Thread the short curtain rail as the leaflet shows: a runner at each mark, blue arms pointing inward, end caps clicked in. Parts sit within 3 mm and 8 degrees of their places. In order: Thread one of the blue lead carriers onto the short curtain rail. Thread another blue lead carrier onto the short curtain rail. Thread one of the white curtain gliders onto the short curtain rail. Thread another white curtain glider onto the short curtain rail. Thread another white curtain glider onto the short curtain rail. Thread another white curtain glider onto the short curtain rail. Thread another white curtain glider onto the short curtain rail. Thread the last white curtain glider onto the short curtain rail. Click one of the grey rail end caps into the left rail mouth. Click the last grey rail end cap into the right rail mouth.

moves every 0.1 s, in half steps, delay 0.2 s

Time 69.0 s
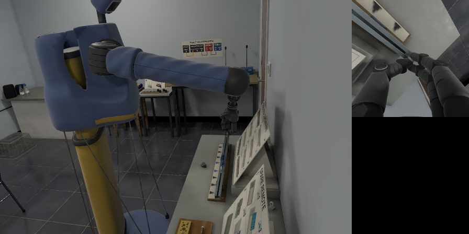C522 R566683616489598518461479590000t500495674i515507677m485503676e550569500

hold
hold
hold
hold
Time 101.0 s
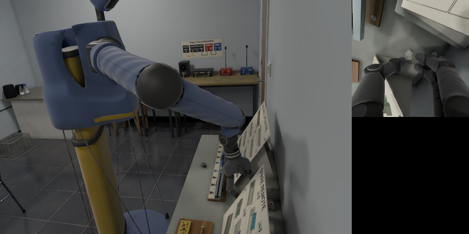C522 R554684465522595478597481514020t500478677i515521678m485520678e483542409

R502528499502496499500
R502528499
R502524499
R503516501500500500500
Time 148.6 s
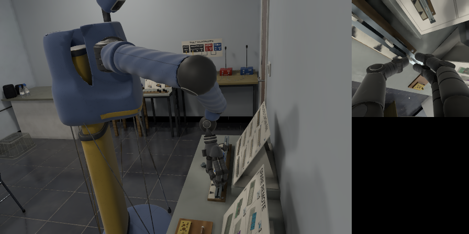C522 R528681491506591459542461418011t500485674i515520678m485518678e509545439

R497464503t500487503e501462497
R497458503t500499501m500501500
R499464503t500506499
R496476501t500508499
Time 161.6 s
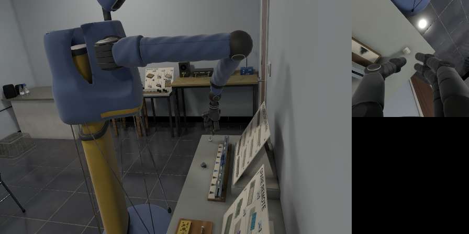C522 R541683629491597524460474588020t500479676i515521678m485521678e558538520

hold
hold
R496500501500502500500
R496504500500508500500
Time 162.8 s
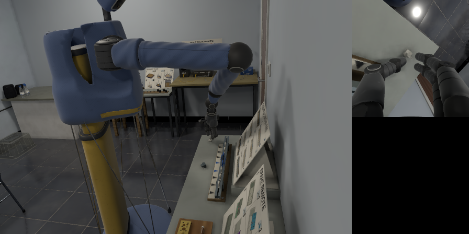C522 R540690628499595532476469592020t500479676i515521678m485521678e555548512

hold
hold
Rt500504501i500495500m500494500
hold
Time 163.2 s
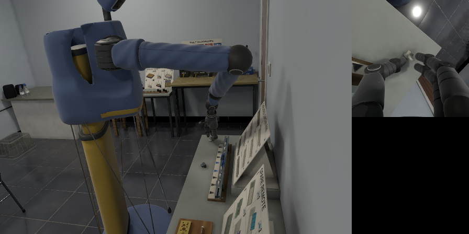C522 R540692628499595532476469592020t500479676i515521678m485521678e555550512

Rt500505500i500495500m500494500
Rt500506500i500495500m500494500
Rt500506500i500495500m500494500
Rt500506500i500495500m500494500
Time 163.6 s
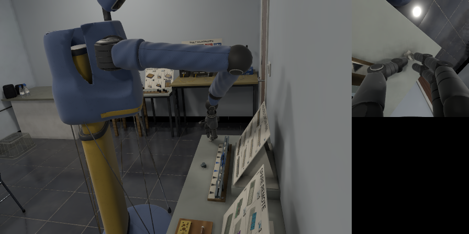C522 R540692628499595532476469592010t500483677i515516678m485515679e555550512

Rt500506500i500494500m500494500
Ri500494500
Rt500510496i500492497m500491497
Rt500519489i500485492m500485492
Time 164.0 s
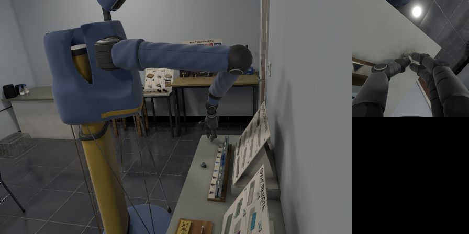C522 R540692628499595532476469592000t500490677i515510679m485508679e555550512

Rt500526484i500479489m500479489
Ri500481490m500481490
hold
hold
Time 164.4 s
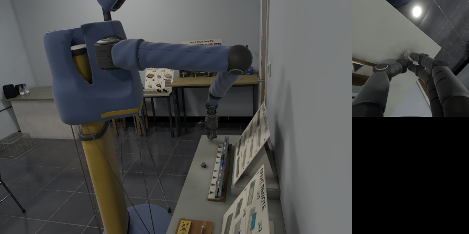C522 R540692628499595532476469592000t500495675i515507677m485503677e555550512

R499480503t500522487e501484497
R504462500500498500500e502466493
R530444495500494500500e498454484
R560438488500488500500e495446476
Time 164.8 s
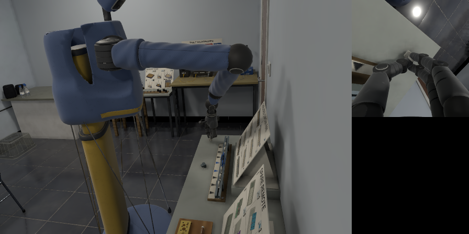C522 R540690628499595532476468592000t500495675i515507677m485503677e555549512

R587448481500484500500e496444478
R600468476498480501500e498458488
R591490475498482501500e499478492
R569500480500486500500e499492496
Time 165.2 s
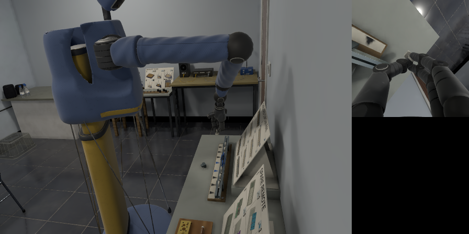C522 R554680625497595532467468589000t500495675i515507677m485503677e555538508

R537512484500492500500
R511516489
R499512496
hold
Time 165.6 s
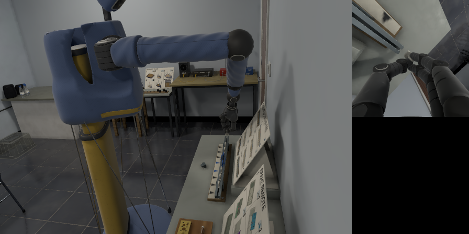C522 R567681621493595532460468586000t500495675i515507677m485503677e555535507

hold
hold
R495496493500500496500e495510482
R494496485500502496500e490518469
R493496483500502496500
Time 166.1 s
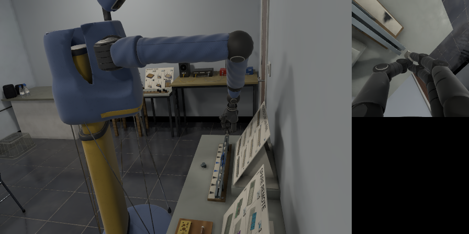C522 R566682620493595532460468586000t500495675i515507677m485503677e555536507

R495498487
R495498493e492522479
R495498498e494524485
Re496510491
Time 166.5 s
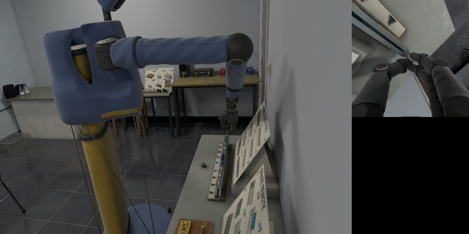C522 R566682617496595532460469586000t500495675i515507677m485503677e553538502

R497496499
hold
R497498499
R497500499
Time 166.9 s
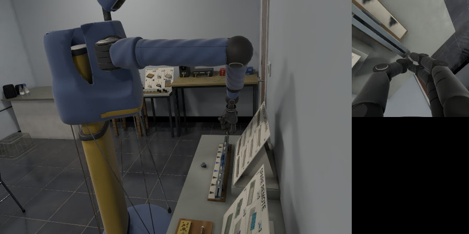C522 R566682617496595532460469586000t500495675i515507677m485503677e552540500

R498502501
R499500503494500502500
R499496503489500504500
R500496504486500503500
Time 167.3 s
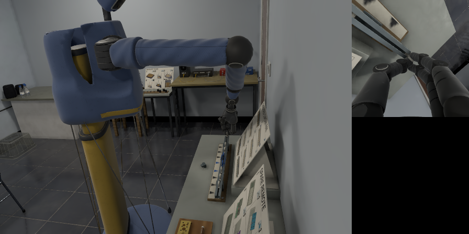C522 R565682616496595532460469586000t500495675i515507677m485503677e552540500

R498498505486500503500
R496498501484500504500
R497498499486500503500
R497498499490500502500
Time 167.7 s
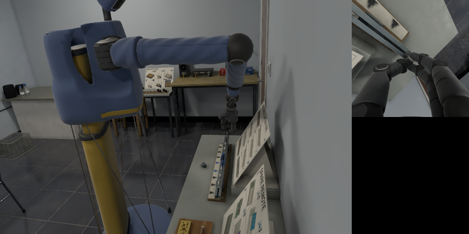C522 R566682616494597524460475588000t500495675i515507677m485503677e555538507

R498498501
hold
hold
R497498499
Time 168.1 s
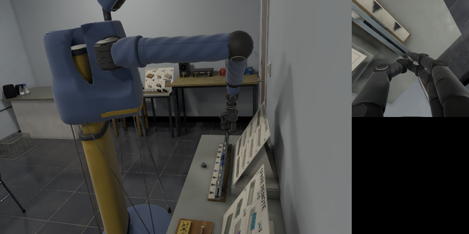C522 R565682616492598518461481590000t500495674i515507677m485503677e556537512

R496498495
R495498491
R494498490
R493498488
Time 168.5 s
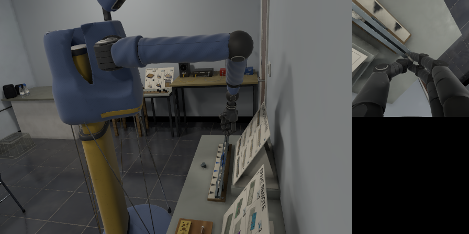C522 R565682615492598517461481590000t500495674i515507677m485503677e556537512

R494498485502500499500e495496482
R492498479508500499500
R489496472516500496500
R487496462519500495500
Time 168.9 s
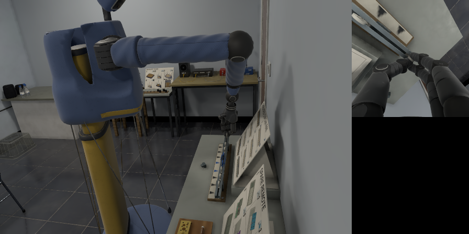C522 R564682612492598518461480590000t500495674i515507677m485503677e555536509

R488496458519500495500
R486498458514500497500
R486496463
R489496472
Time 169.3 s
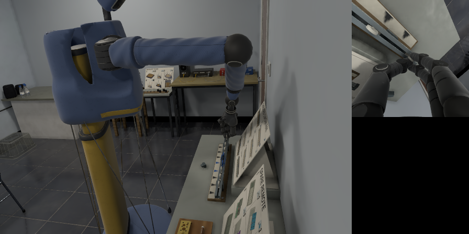C522 R563682605495595529460471587000t500495674i515507677m485503677e549538492

R493496483e485514472
R495496493e490514480
Re495506491
R498496501
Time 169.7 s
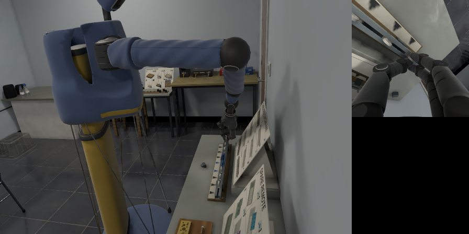C522 R561682599496595532460469586000t500495675i515507677m485503677e545540483

hold
Rt500517491i500486493m500487493
Rt500506497i500495498m500495498
Rt500499500i500501500m500501500
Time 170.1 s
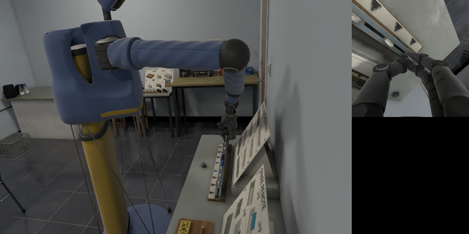C522 R561682598496595532460469586000t500496674i515507677m485503677e544541482

Rt500498500i500502500m500502500
Rt500497500i500503500m500503500
Rt500496500i500504500m500504500
Rt500489501i500511500m500512501
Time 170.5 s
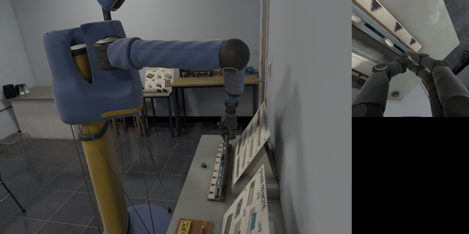C522 R561682598496595532460469586000t500493675i515509678m485505677e544540482

Rt500489501i500512500m500512501
Rt500488502i500506500
Rt500489502
R498500501t500488503i500500501m500504500
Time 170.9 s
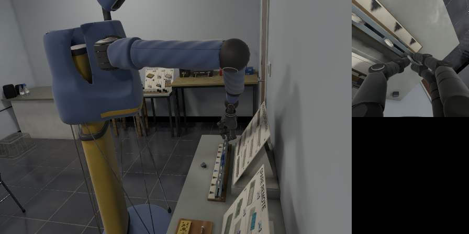C522 R561681598496595532460469586007t500487674i515518678m485514678e544540482

R498490501t500488503
R498478501t500488503m500502500
R498466501t500494502
R498456501t500503500i500500499
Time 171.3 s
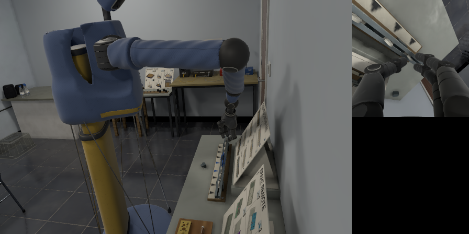C522 R561680598496595532460469586020t500478676i515521678m485520678e544540482

R496464501t500506499
R496476501
hold
R501494502e501492502
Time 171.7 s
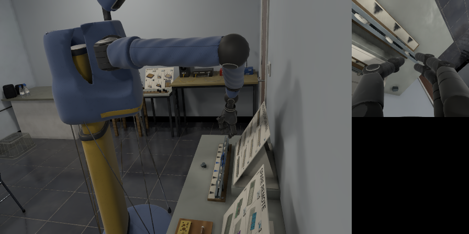C522 R560673598496595532460469586023t500475677i515520678m485520678e543536480

Rt500501500
hold
R497494503t500496500i500505500m500505500
R498484511502502499500t500489500i500512500m500512500
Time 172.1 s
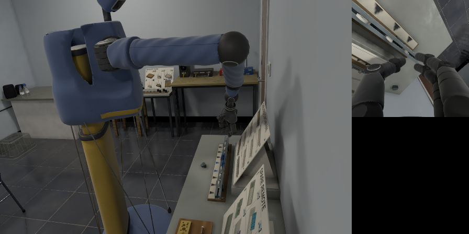C522 R561672598496595532460469586021t500477677i515521678m485520678e544534481

R499474526503506501500
R511482560505522502500t500493500
R526498595506538504500e531530557
R555506603500556511500
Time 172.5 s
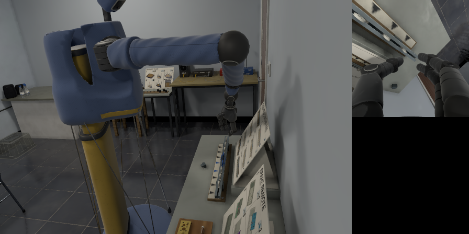C522 R561670600496594533462468587038t500469677i515530678m485529678e544533481

R584502594492568514500
R601504572486572514500e542520608
R612504551482570509500e536508608
R619508514481554501500e527502591
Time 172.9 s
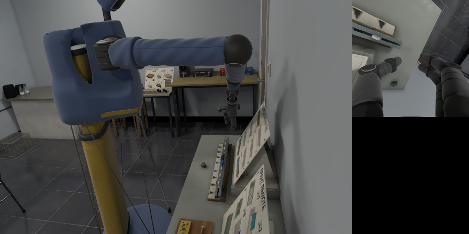C522 R572670619502594533498467594043t500467677i515532678m485532678e551539497

R621514481480534493500e521500576
R610532451478512487500e512506553
R596534437479500485500e508504538
R576540442482494488500
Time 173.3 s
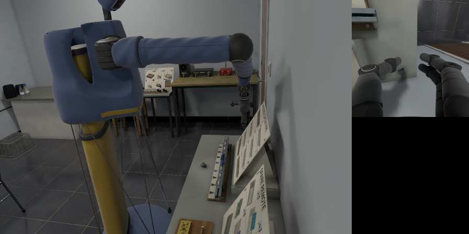C522 R597673623509598519536480591043t500467677i515533678m485532678e557539516

R552548456486494491500
R529540476
R511528489496498495500
R501512497
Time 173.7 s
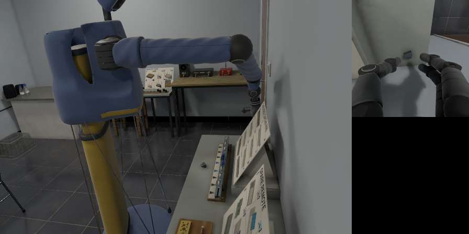C522 R614682612515599507533488594043t500467677i515533678m485532678e558541523

hold
hold
hold
R498506501500498500500
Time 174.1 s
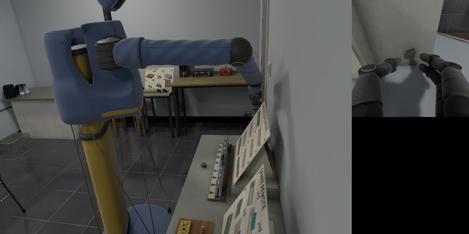C522 R616686611517598506532489594043t500467677i515533678m485532678e558544524

R499514503499496498500
R497524503499494498500
R497528503500494500500
R499530503500496500500e501524514
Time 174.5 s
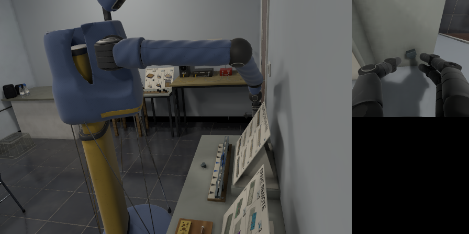C522 R616688611518598506531489594043t500467677i515533678m485532678e558545524

R500524504e501520514
R499516503e500514511
R499508503
hold
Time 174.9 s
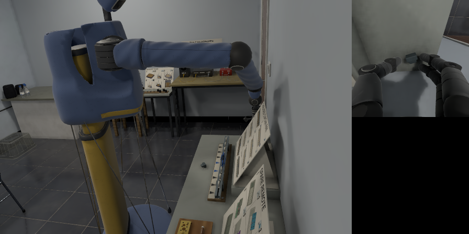C522 R616694611517598506528489595043t500467677i515533678m485532678e559549526

hold
Rt500504500i500496500m500495500
hold
Rt500504500i500496500
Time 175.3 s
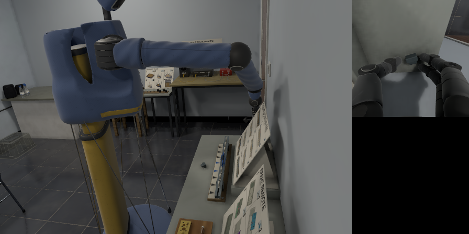C522 R616695611517598506528489595043t500467676i515533678m485532678e559549527

R497502503t500504500i500496500m500495500
Rt500504500i500496500m500495500
Rt500504500i500496500
Rt500504500i500496500m500495500
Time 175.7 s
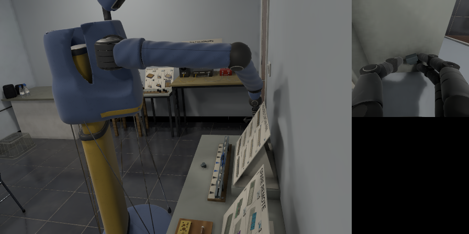C522 R616695611517598506528490595035t500470676i515528678m485527678e559549527

Rt500504500i500496500m500495500
Rt500504500i500496500
Rt500504500i500496500m500495500
Rt500499500i500501500m500495500
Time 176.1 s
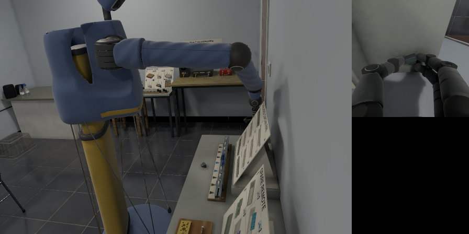C522 R616695611517598506528490595026t500474676i515524678m485521678e559549527

Rm500495500
Rm500495500
Rm500495500
Rm500495500
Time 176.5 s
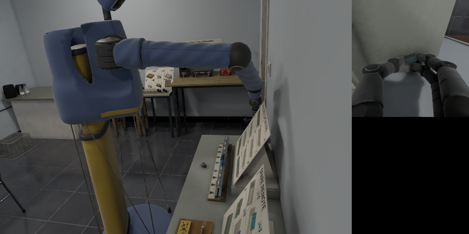C522 R616695611517598506528489595023t500474676i515524678m485517678e559549527

Rm500494500
Rm500494500
Rt500504499i500496499m500496498
Rt500515495i500487496m500489494
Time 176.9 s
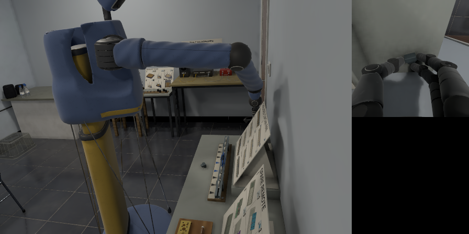C522 R616695611517598506528489595021t500474676i515524678m485511679e559549527

Rt500525490i500480493m500483491
Rt500525489i500478492m500484492
Ri500476491m500490496
Rt500523490i500475490m500492496
